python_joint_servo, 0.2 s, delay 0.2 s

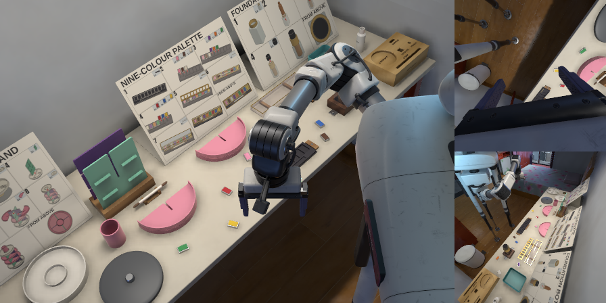R joints -32 111 -63 117 -59 102 -21, 194 365 1055, -1 0 -100, 3 100 0, 110. Torso joints 557. Base. Camera -369 347 1909, 65 11 -75, 4 -99 -11
arm.servo_j([-0.557, 1.933, -1.098, 2.036, -1.024, 1.786, -0.371])
arm.gripper.move(0.110)
torso.move(0.557)
base.move(0.000, 0.000, 0.000)

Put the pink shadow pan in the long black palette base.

arm.servo_j([-0.360, 1.833, -1.151, 2.060, -1.109, 1.737, -0.344])
arm.gripper.move(0.072)
